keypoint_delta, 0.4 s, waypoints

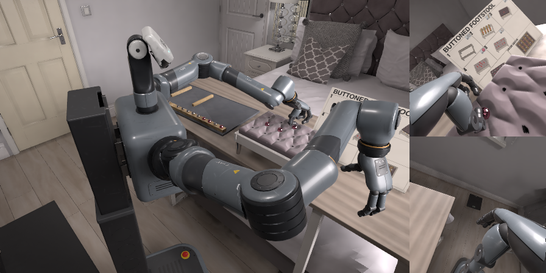R 403 522 512, -15 89 42, 34 45 -83, 96, tips 17 -13 122, 29 102 125, 6 107 124, -18 107 121. L 400 619 996, 1 100 0, -89 1 -45, 14, tips 17 -26 106, 26 -68 109, 6 -43 75, -13 -40 67. Base. Camera 767, -1 56 83, 100 2 0

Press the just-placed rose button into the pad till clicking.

R503501501499501500499501500t500500500i501503498m500500500r500500500 L500493502495500497503501502t500502502i501501500m500500500r500500500 B500500500
